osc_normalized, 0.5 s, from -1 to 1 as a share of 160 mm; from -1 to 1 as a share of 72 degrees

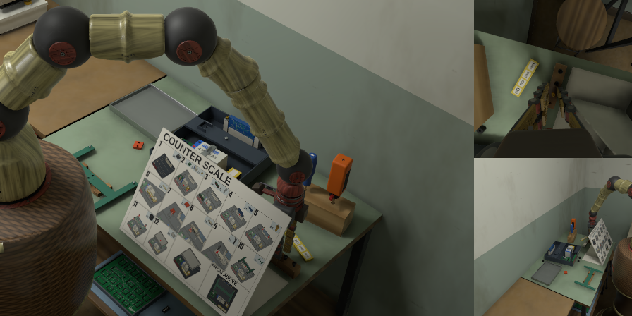R 317 -564 52, 0 -1 -100, -100 9 0, 19. Base. Camera -845 -790 1367, 72 22 -66, 36 -93 8

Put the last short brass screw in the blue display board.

[0.000, 0.000, 0.000, 0.000, 0.000, 0.000, 0.99, 0.000, 0.000, 0.000]
